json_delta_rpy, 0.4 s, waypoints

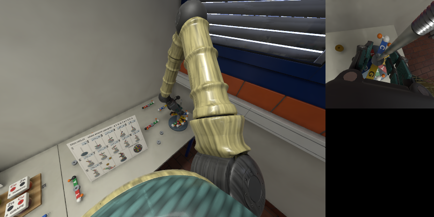R 518 -629 171, -32 -55 -77, -86 51 -1, 46. Base. Head -42 43. Camera 112 -57 841, 54 -49 -68, -67 -74 0

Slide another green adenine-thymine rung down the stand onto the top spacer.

{"arm": {"position": {"x": 77.6, "y": 92.0, "z": 54.7}, "rotation": {"roll": -0.1, "pitch": -0.1, "yaw": 6.0}}}
